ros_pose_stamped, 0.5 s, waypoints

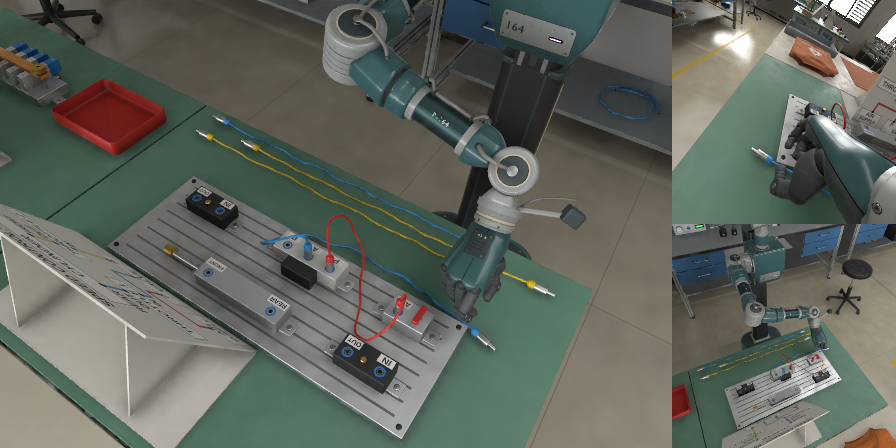R 556 159 55, 3 22 -98, 99 -16 0, 14, tips 17 26 106, 17 68 107, 7 43 74, -10 40 66, -21 39 59. Base. Camera 1082 217 782, -56 -35 -75, -56 83 3
pose: {position: {x: 0.5562, y: 0.1594, z: 0.0551}, orientation: {x: -0.757, y: -0.644, z: -0.084, w: 0.072}}
gripper: {position: 0.0141}
thumb: {thumb_x: 0.0173, thumb_y: 0.0264, thumb_z: 0.1064}
index: {index_x: 0.0173, index_y: 0.0677, index_z: 0.1072}
middle: {middle_x: 0.0066, middle_y: 0.0433, middle_z: 0.0739}
ring: {ring_x: -0.0096, ring_y: 0.0400, ring_z: 0.0662}
little: {little_x: -0.0211, little_y: 0.0390, little_z: 0.0594}
base: {forward: 0.0000, left: 0.0000, turn_left: 0.000}

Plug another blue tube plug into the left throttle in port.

pose: {position: {x: 0.5566, y: 0.1616, z: 0.0343}, orientation: {x: -0.758, y: -0.643, z: -0.085, w: 0.071}}
thumb: {thumb_x: 0.0173, thumb_y: 0.0259, thumb_z: 0.1062}
index: {index_x: 0.0172, index_y: 0.0671, index_z: 0.1074}
middle: {middle_x: 0.0066, middle_y: 0.0434, middle_z: 0.0733}
ring: {ring_x: -0.0097, ring_y: 0.0400, ring_z: 0.0664}
little: {little_x: -0.0206, little_y: 0.0391, little_z: 0.0594}
base: {forward: -0.0003, left: -0.0009, turn_left: -0.001}
